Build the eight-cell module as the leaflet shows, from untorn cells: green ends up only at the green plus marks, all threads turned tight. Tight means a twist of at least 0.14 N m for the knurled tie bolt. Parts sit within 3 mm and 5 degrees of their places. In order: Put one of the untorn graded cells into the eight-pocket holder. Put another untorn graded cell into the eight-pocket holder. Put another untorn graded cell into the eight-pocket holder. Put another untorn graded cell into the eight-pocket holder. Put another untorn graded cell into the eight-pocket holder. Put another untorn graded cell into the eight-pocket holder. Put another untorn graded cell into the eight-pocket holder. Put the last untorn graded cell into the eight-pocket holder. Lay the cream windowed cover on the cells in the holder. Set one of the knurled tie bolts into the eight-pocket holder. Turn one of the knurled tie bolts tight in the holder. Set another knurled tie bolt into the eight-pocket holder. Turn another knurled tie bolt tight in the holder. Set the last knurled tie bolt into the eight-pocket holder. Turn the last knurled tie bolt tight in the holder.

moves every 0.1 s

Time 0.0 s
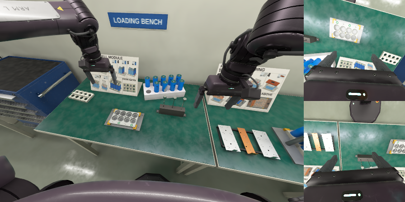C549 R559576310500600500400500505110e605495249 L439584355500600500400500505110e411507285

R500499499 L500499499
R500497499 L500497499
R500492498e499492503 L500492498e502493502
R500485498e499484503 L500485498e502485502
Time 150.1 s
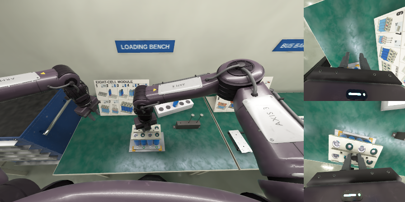C549 R493641316500600500598500522019e560542304 L418629331500600500532500595031e382535271

R500499499501554500500e502505501
R500499499501554500500e498501500
R500499499500554500500e499500500
R500499499500553500500e498499500
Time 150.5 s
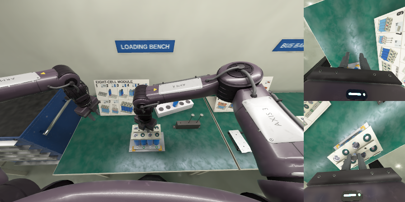C549 R493641316500600500582500443019e560543304 L418629331500600500532500595031e382535271

R500499499500553500500e498501500
R500499499500554500500e498500500
R500499499500554500500e498501500
R500499499500554500500e498499500
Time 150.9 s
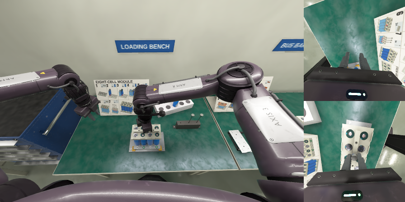C549 R493641316500600500515500401019e560543304 L418629331500600500532500595031e382535271

R500499499500554500500e498499500
R500499499500554500500e498499500
R500499499500554500500e501502501
R500499499500554500500e498500500
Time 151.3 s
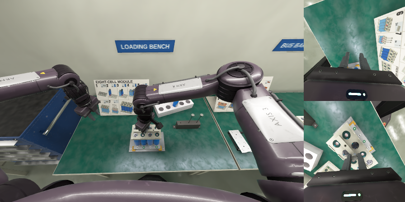C549 R493641316500600500437500422019e560544305 L418629331500600500532500595031e382535271

R500499499500550500500
R500499499500531500500
R500499499500511501500
hold
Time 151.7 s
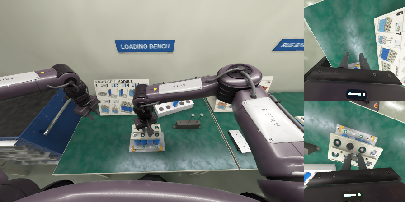C549 R493641316500600500408500460019e561544305 L418628331500600500532500595031e382535271

hold
R500499499500499500511
hold
hold
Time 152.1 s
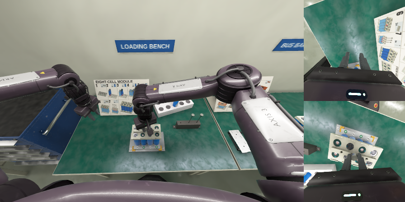C549 R493641316500600500408500461019e561545305 L418629331500600500532500595031e382535271

hold
R501499498500496500500
R502499498500477501500e496492499
R502500498501456501500
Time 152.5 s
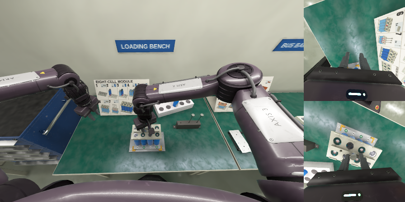C549 R493640316500600500415500447030e561543304 L418629331500600500532500595031e382535271

R501499499501448500500
R501499499500447500500e491483498
R501499499500446500500
R501499499500446500500
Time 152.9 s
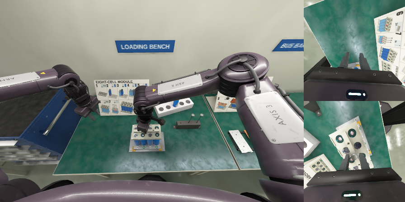C549 R493641316500600500480500402030e558536303 L418629331500600500532500595031e382535271

R501500498500446500500
R502499498501446500500e490484496
R502499499501446500500
R501499499500446500500e487483494
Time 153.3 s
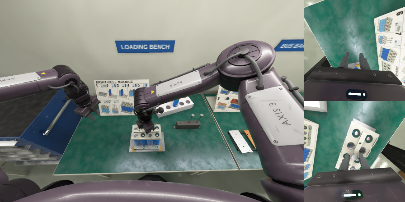C549 R493641316500600500549500413030e554529302 L418629331500600500532500595031e382535271

R501499499500446500500
R501499499500446500500
R501499499500446500500e492492496
R501499499500447501500e497498499
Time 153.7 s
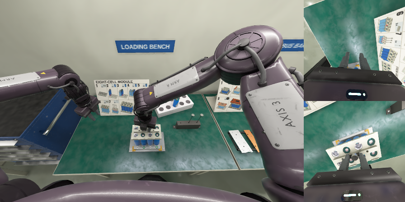C549 R493641316500600500599500488030e550523299 L418629331500600500532500595031e382535271

R501500499500447501500e497499499
R501500499500446500500e498500500
R501499499501446500500e499502501
R501499499501446500500e499500500
